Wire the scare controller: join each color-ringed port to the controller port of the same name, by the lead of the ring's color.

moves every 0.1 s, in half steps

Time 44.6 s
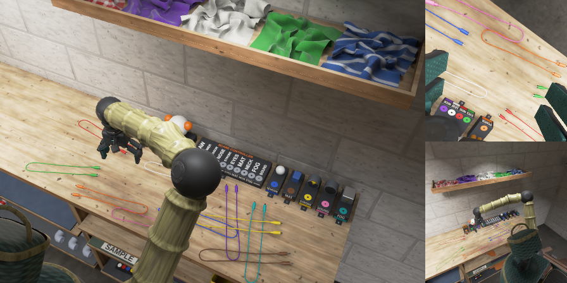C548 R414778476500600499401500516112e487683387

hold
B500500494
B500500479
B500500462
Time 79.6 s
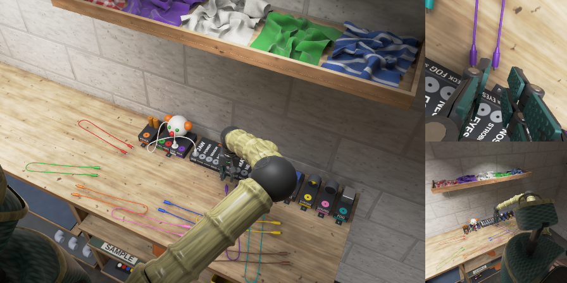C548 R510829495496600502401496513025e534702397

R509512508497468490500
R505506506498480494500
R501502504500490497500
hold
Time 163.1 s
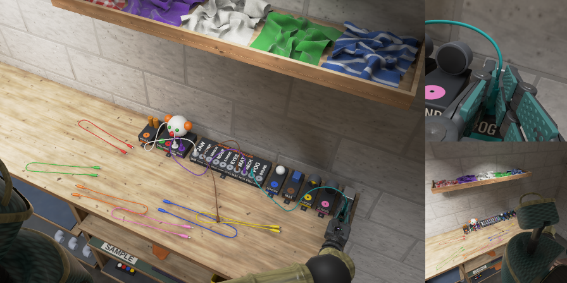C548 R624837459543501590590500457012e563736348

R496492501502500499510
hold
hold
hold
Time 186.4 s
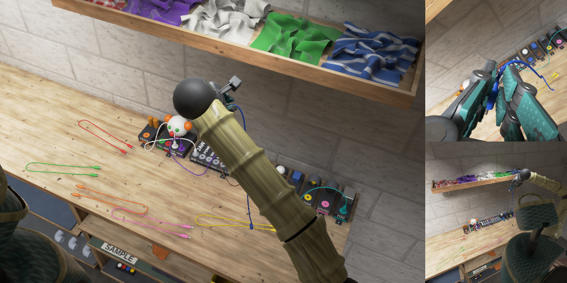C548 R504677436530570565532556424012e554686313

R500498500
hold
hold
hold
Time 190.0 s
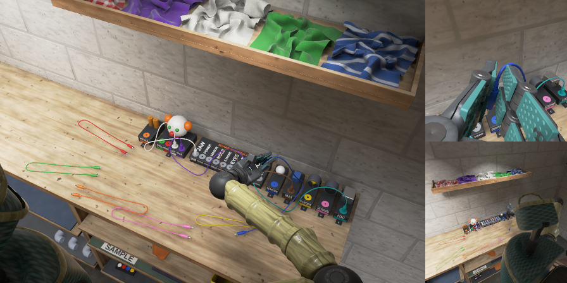C548 R543773468567529568559535427012e564715332

R536588550499486477500
R536586550499484477500
R538584552501482476500
R538584552501480473500
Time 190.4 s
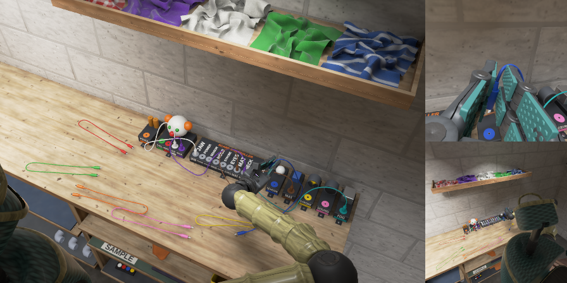C548 R551793479563518576572523435012e563721343

R533586553501476470500
R531586550500472469500
R526586544501472470500
R519586536501474473500
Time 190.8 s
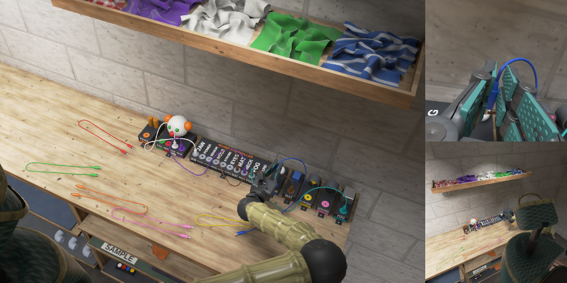C548 R558812490549504587587506450012e561730355

R512582521502484483500
R505572509501494494500
R497548497
R492526491499500498500
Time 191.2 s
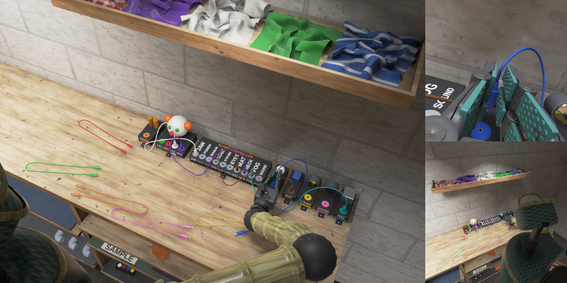C548 R559828492543500590590500457012e560739363

R495510491
hold
hold
hold
hold
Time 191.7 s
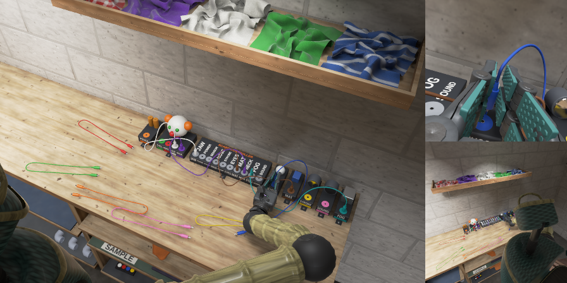C548 R559829491543500590590500457012e560739363

R500496500
hold
R500498500
R500498500
hold
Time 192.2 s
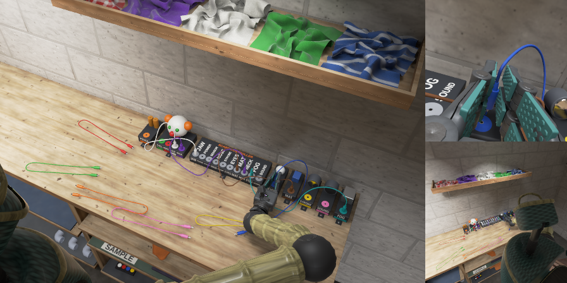C548 R559829491543500590590500457012e560739362

hold
R498506501
R497512503
R496518501
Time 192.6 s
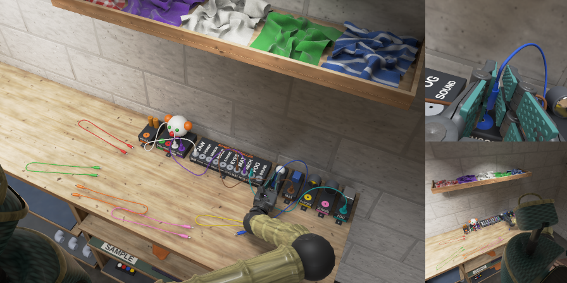C548 R559830491543500590590500457012e559740363

R497520500
R497518500
R498512501
R498510501
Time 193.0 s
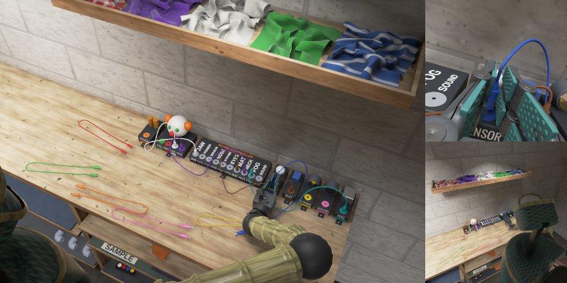C548 R558834491543500590590500457012e559742365

hold
hold
R500508500
R500512500
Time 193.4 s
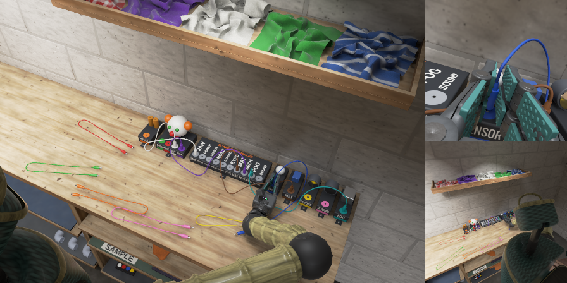C548 R558834491543500590590500457012e559742365

R500518500
R501522502
R501524502
R501526502
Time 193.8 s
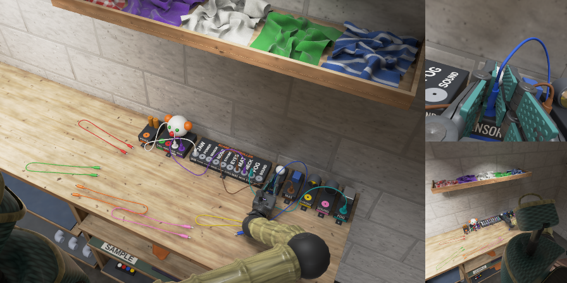C548 R558835491543498590590500457012e558744367

R501528502
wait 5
R500526500
hold
hold
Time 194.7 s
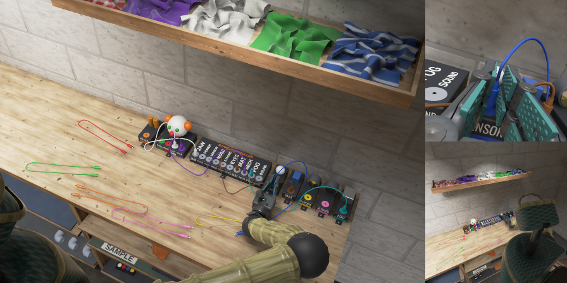C548 R558836491543497590590499457012e558745367

R501518502
R500510500
R500504500
R500496500
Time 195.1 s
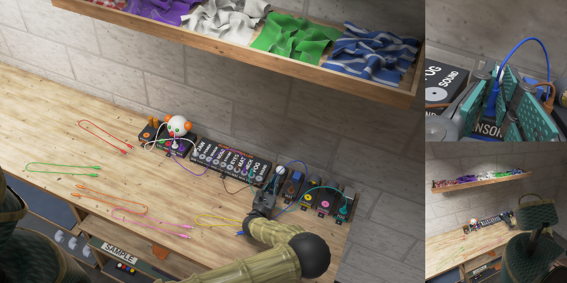C548 R558836491543499590590499457012e558743366

hold
hold
hold
R500490500
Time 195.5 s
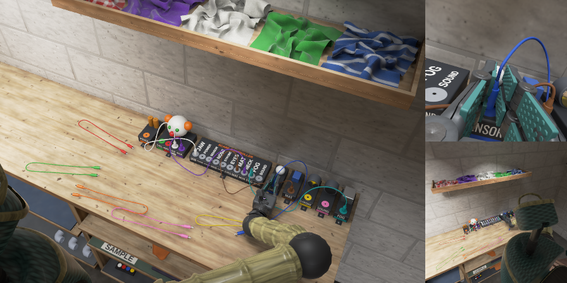C548 R558835491543500590590500457012e558743366

R500482500
R499470498
R499458498
R499466498
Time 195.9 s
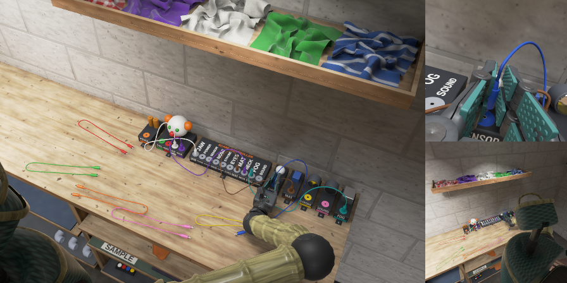C548 R559830491543500590590500457012e559740363

R498482501
R500492503
R500496500
hold
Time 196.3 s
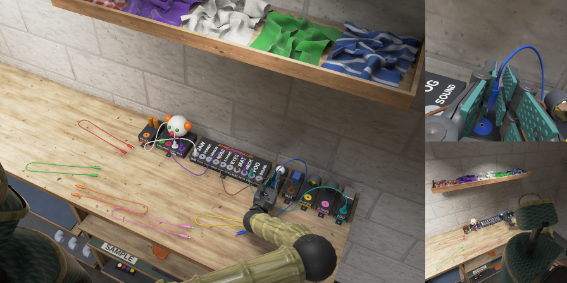C548 R559828491543500590590500457011e560739362

hold
hold
hold
R498500501
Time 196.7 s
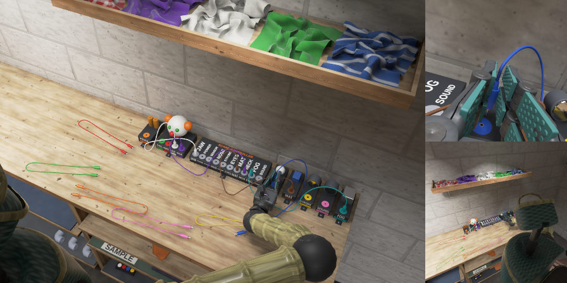C548 R559828491543500590590500457011e560739362

hold
hold
hold
R504492505
R509486511
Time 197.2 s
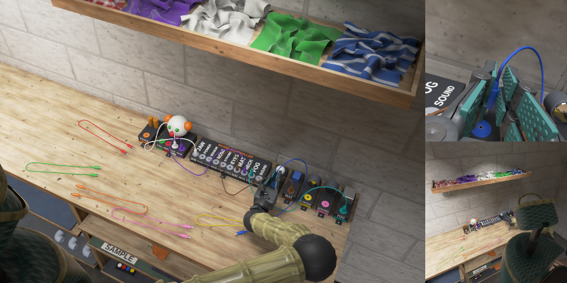C548 R560826492543500590590500457011e560738362

R510494515
R510512515
R505528509
R501532502
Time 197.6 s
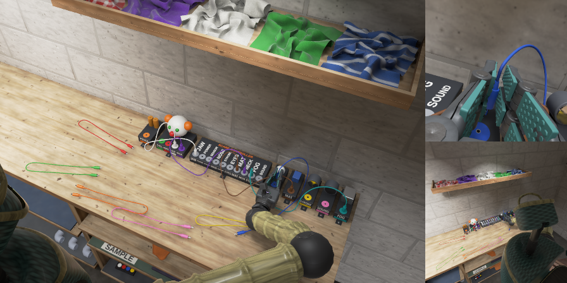C548 R561830495543500590590500457012e559740365

R493522488
R487508477
R484500472
R483498470
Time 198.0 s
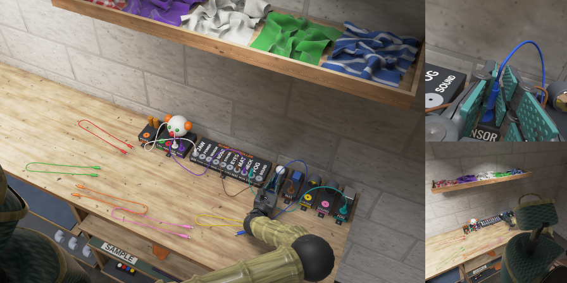C548 R559832489543500590590500457011e559741363

R479498465
R475498461
R472498456
R474494459
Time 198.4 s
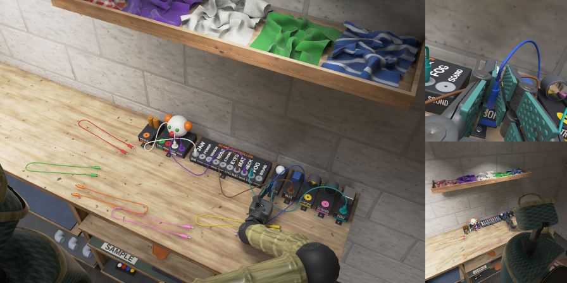C548 R554832480543500590590499457011e561741358

R485468479
R498446504e505468481
R514450533
R524472551
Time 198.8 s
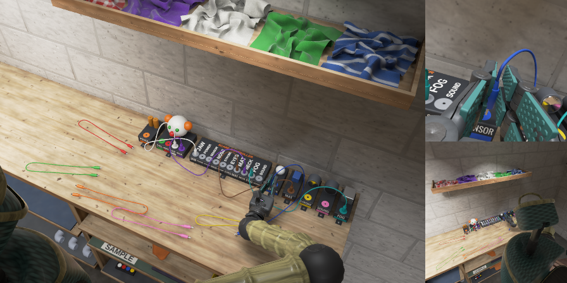C548 R555823483543500590590499457011e562736354

R526500556
R522518549
R512524527
R501522504
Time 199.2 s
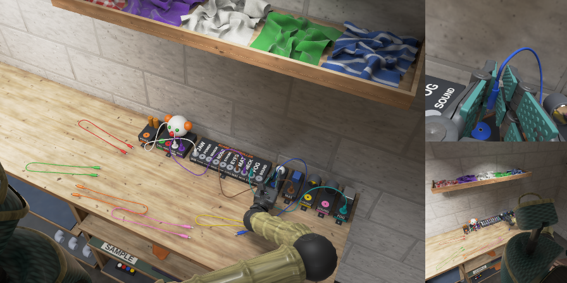C548 R559827492543500590590500457011e560737362

R496512495
hold
R498500501
hold
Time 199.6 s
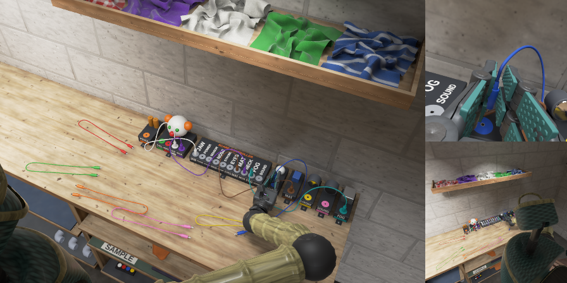C548 R558828491543500590590500457011e560738363

hold
hold
R500504500
R500514500
R500520500
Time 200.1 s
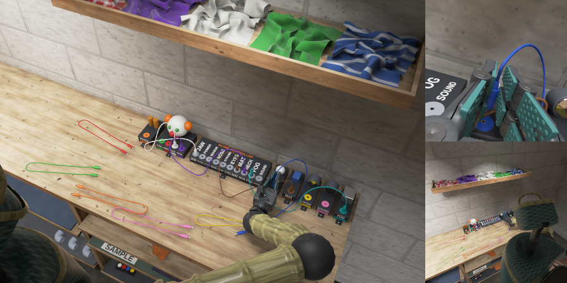C548 R559830491543500590590499457011e559739363

R500522500
R499520498
R497514500
R497508500
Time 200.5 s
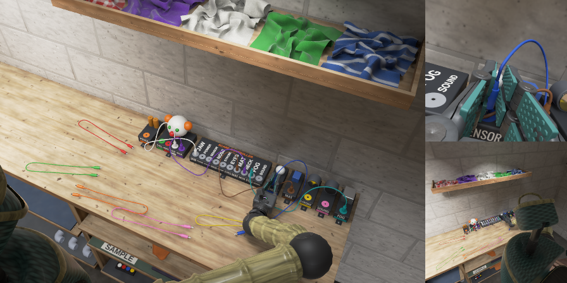C548 R559834491543500590590500457011e559742365

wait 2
R500502500
hold
R500504500
R499510498
